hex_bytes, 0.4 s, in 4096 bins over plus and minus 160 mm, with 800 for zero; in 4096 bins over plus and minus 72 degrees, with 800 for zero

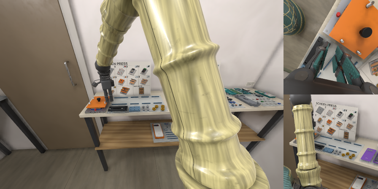R -234 348 583, 0 100 0, -35 0 94, 22. Base. Head -35 28. Camera 431, 0 48 88, 100 0 0

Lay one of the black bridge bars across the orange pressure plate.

73273A98C7FF80298DCDA800800800800800
